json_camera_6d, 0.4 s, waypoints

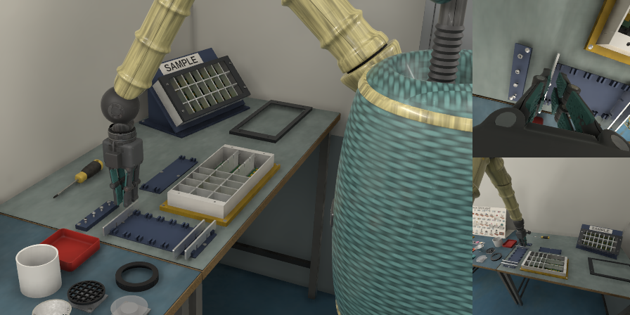R -265 91 1516, -2 91 42, 91 18 -36, 13. Base. Camera 790, 2 -91 -42
{"arm": {"position": [-0.265, 0.091, 1.516], "rotation": [0.407, -0.375, 0.833, 0.913, 0.184, -0.363], "gripper": 0.013}, "base": [0.000, 0.000, 0.000]}

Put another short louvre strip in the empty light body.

{"arm": {"position": [-0.266, 0.117, 1.532], "rotation": [0.409, -0.373, 0.833, 0.912, 0.187, -0.365], "gripper": 0.013}, "base": [0.000, 0.000, 0.000]}
